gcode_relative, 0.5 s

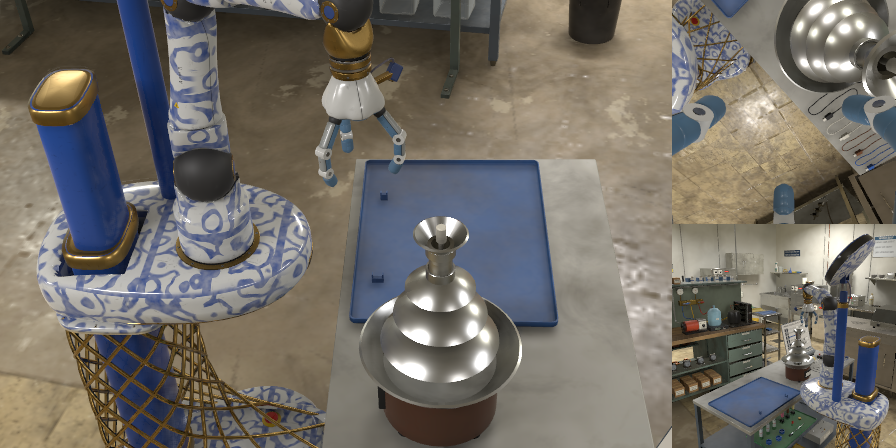R 354 -176 1270, 2 -9 -100, 35 -93 10, 94, tips 0 -55 146, 48 27 147, -48 27 146. Base. Camera 480 -1330 2123, -11 76 -64, 99 9 -6

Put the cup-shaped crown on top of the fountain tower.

M2
